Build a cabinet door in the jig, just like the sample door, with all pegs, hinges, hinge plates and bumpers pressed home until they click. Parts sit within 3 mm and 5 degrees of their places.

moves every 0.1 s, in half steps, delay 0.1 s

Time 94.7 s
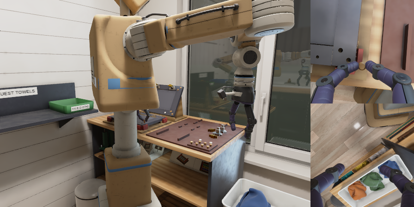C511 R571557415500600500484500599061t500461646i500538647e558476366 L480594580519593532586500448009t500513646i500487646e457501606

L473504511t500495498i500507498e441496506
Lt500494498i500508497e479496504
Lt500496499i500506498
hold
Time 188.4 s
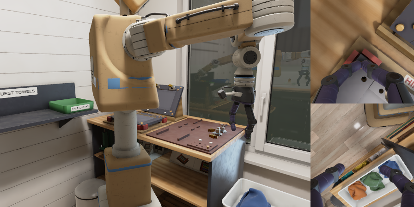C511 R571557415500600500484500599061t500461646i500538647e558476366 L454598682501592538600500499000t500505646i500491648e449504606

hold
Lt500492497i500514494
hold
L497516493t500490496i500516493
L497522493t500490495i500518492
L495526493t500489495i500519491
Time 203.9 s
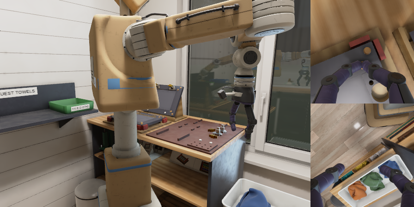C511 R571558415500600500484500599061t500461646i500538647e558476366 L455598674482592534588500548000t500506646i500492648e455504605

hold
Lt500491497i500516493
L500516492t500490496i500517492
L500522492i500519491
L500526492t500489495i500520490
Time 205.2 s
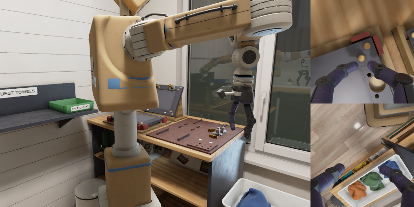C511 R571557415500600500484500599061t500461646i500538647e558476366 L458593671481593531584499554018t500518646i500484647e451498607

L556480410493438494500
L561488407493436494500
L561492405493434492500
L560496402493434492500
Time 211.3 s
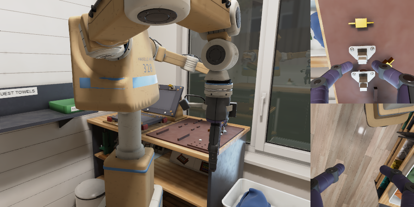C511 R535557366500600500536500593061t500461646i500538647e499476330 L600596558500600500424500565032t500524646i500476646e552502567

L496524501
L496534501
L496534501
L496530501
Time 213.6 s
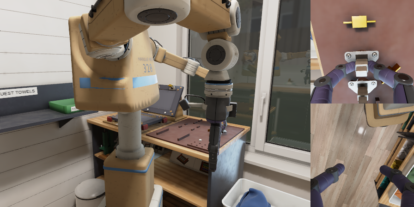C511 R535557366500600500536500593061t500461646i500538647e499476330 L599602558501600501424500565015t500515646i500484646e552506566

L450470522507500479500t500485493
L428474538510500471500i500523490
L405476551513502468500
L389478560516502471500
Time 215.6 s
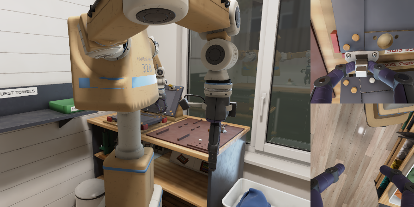C511 R535557366500600500536500593061t500461646i500538647e500476330 L511590640503599515424493564015t500515645i500484646e493474603

L464502562472500506500
L480500535481500504500
L491498514
hold
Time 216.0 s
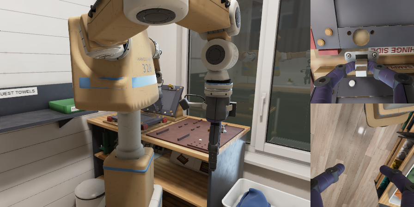C511 R535557366500600500536500593061t500461646i500538647e500476330 L506591649500600499424500565015t500515645i500484646e498483603

Lt500486494i500524489
hold
L493496494
L487498485498502498500
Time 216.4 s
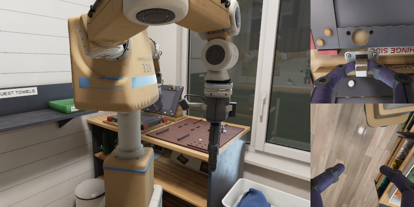C511 R535557366500600500536500593061t500461646i500538647e500476330 L506591649500600500424500565015t500515645i500484646e498483603

L479502475
L476504470496502499500
L477504473
L480506477
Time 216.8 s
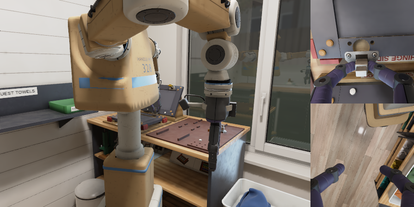C511 R535557366500600500536500593061t500461646i500538647e500476330 L502592644500600498425501566015t500515645i500484646e496480603

L487508483498500498500
L494508491
L497506497
L496506499
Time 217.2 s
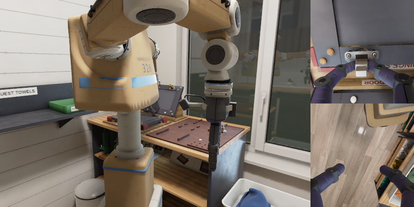C511 R535557366500600500536500593061t500461646i500538647e500476330 L501595642501600497425503566015t500515645i500484646e495480603

L498506498
L498508498
L498510500
L498510500500502500500
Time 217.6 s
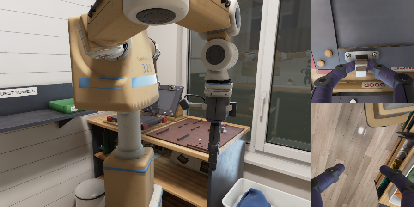C511 R535557366500600500536500593061t500461646i500538647e500476330 L501597642501600497425503566015t500515645i500484646e497483603

L496506499
hold
hold
L498500498
hold
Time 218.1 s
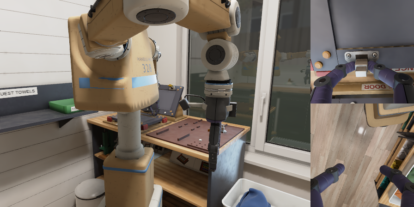C511 R535557366500600500536500593061t500461646i500538647e500476330 L501598642501600497425502567015t500515645i500484646e497484603

L498506498
L498512500
L498518500
L498522498t500485494i500527487
Lt500482492i500531486
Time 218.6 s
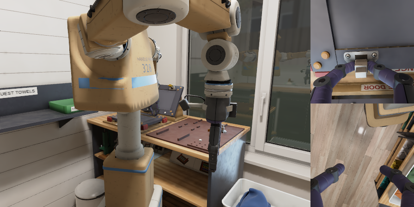C511 R535558365500600500536500593061t500461646i500538647e500476330 L500599642501600498425502567015t500514644i500482645e499487603

Lt500477489i500537480
L499512496t500475487i500540477
L501502496i500541477
L501494496
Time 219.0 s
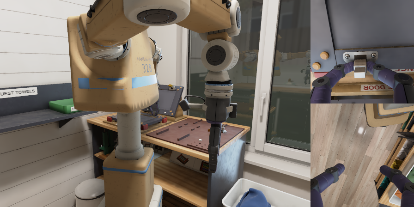C511 R535558365500600500536500593061t500461646i500538647e500476330 L500599642501600498425502566014t500513644i500482645e500487603

L499488496
L499486496
L498488498t500475487i500537479
Lt500477488i500535481
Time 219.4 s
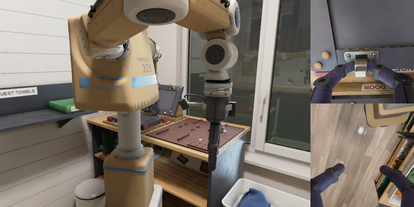C511 R535557366500600500536500593061t500461646i500538647e500476330 L500598642501600497425503567014t500514645i500484646e498484603

Lt500478489i500533482
Lt500479490i500531484
L498496498t500480491i500530485
L498498498t500485493i500523489
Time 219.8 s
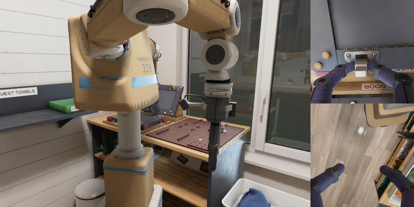C511 R535557366500600500536500593061t500461646i500538647e500476330 L500598642501600497425502567014t500515645i500484646e498484603

Lt500494498i500508497
Lt500501500i500499500
Lt500503500i500497500
Lt500504500i500495500
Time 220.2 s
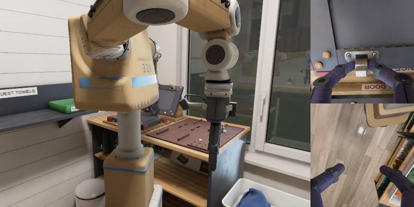C511 R535557366500600500536500593061t500461646i500538647e500476330 L501598642501600497425502567018t500517646i500482646e498484603

Lt500506500i500494500
Lt500506500i500496500
Lt500504500
L498494500
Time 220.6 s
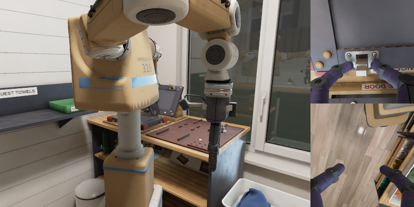C511 R535557366500600500536500593061t500461646i500538647e500476330 L501598642501600497425503567030t500524646i500477646e498484603

L496476499
L496458499
L497444497
L501444494502502500500
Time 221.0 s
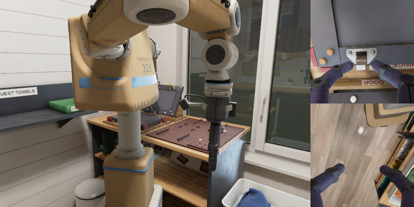C511 R535557366500600500536500593061t500461646i500538647e500476330 L500591642501600498425502567031t500524646i500477646e495478603

L512454480512514501500
L529472461520530500500
L545482442526544502500
L553490432528554504500
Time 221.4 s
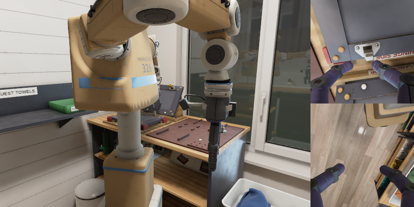C511 R535557366500600500536500593061t500461646i500538647e500476330 L506585635501599510439493579031t500524646i500477646e494466601

L560494429527558506500
L564498430525562505500
L565500434523560507500
L568502433521562509500
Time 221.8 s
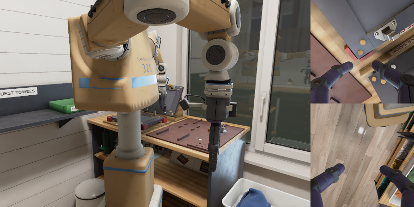C511 R535557366500600500536500593061t500461646i500538647e500476330 L518584623504597525472477593031t500524646i500477646e496463600

L567502437518562510500
L571502437518564510500
L570502439518564510500
L572504440516564510500
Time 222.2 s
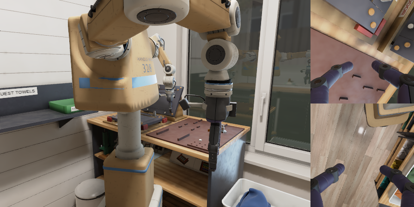C511 R535557366500600500536500593061t500461646i500538647e500476330 L534585609512593536523462590031t500524646i500477646e503471601

L574504442516564512500
L573504444514564511500
L575504446514566511500
L576506449514566513500
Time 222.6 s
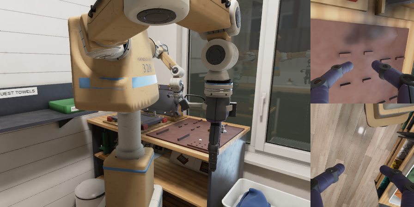C511 R535557366500600500536500593061t500461646i500538647e500476330 L550586598521590537563458566031t500524646i500477646e509483602

L578506449513564515500
L580506452511564515500
L579506456511562515500
L579506456511562517500
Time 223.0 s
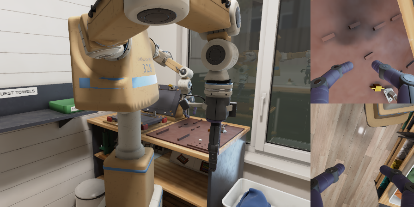C511 R535557366500600500536500593061t500461646i500538647e500476330 L567588588527590533589463527031t500524646i500477646e515496599

L583504456511560517500
L584504459508560518500
L584506461508558520500
L583506465506556520500
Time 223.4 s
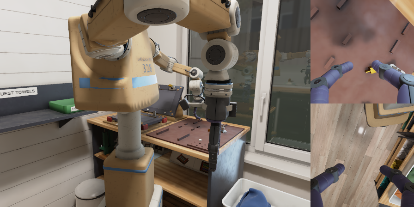C511 R535557366500600500536500593061t500461646i500538647e500476330 L582590581528592527596474491031t500524646i500477646e522505594

L585508467504556521500
L584508469503556523500
L582510472501552525500
L574510477497548524500
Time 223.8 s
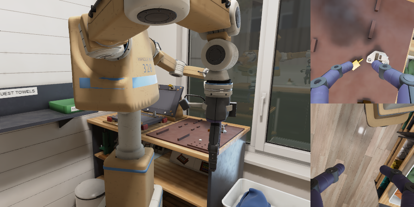C511 R535557366500600500536500593061t500461646i500538647e499476330 L602593573519596518586492450031t500524646i500477646e540511578

L556508485496536520500
L537506491497524516500
L515502497
hold
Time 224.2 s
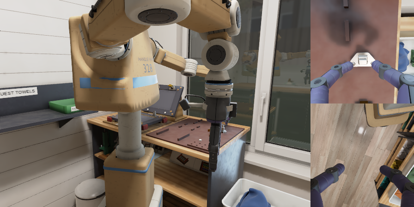C511 R535557366500600500536500593061t500461646i500538647e499476330 L611595570510599512576500435031t500524646i500477646e553508563

hold
hold
hold
hold
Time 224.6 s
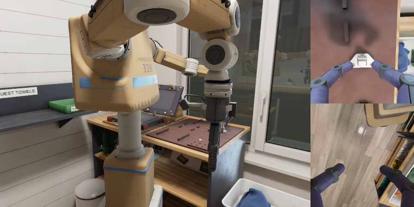C511 R535557366500600500536500593061t500461646i500538647e499476330 L611595571511599513576500435031t500524646i500477646e553508563

L495510497
L495524497
L494534499
L494534501502500498500
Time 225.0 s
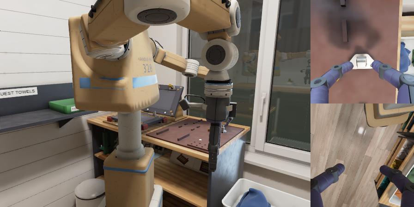C511 R535557366500600500536500593061t500461646i500538647e499476330 L611600570511599513576500435031t500524646i500477646e553510560

L494528499
L496520499
L496510499
hold
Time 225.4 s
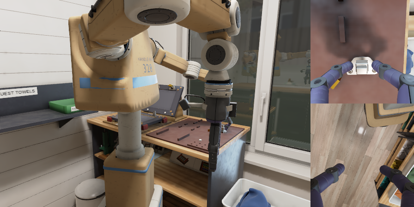C511 R535557366500600500536500593061t500461646i500538647e499476330 L611605571511598514576500435031t500524646i500477646e554512556

L494496499
Lt500495500i500504500
Lt500491500
Lt500496500
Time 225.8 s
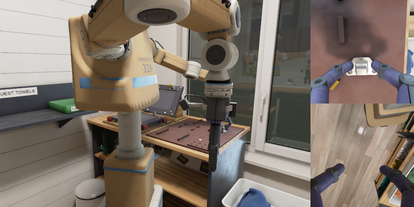C511 R535557366500600500536500593061t500461646i500538647e499476330 L611605571511598514576500435024t500520646i500479646e554513556

Lt500496500i500504500
Lt500497500i500504500
Li500504500
Lt500496499i500506498
Lt500486494i500522491
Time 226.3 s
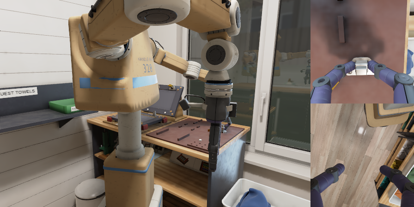C511 R535557366500600500536500593061t500461646i500538647e499476330 L611605570511598514576500435018t500517646i500482647e554513556

Lt500477488i500533482
Lt500479489i500531484
Lt500479490i500529485
Lt500481491i500529486
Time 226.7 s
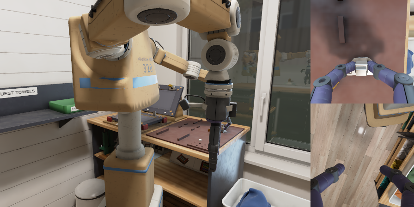C511 R535557366500600500536500593061t500461646i500538647e499476330 L611605571511598514576500435014t500515645i500484646e554513556

Li500528486
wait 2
L492494498t500481492
Li500528487
hold
L494494499t500482491i500527487
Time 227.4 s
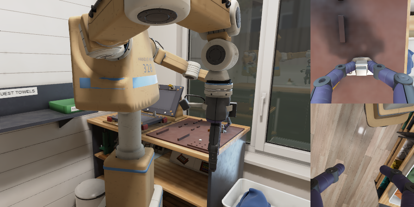C511 R535557366500600500536500593061t500461646i500538647e499476330 L611605571511598514576500435014t500515645i500483646e554513557

Lt500483492i500526488
Li500525489
L494486499t500484493i500524489
L492470498
L485462505501502496500t500485493
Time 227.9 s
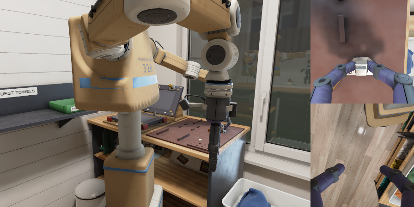C511 R535557366500600500536500593061t500461646i500538647e499476330 L611604570511598514576500435015t500515645i500483646e553512560

L471462512504504489500
L459466518505504485500
L446464521506504483500
L425460533508506481500
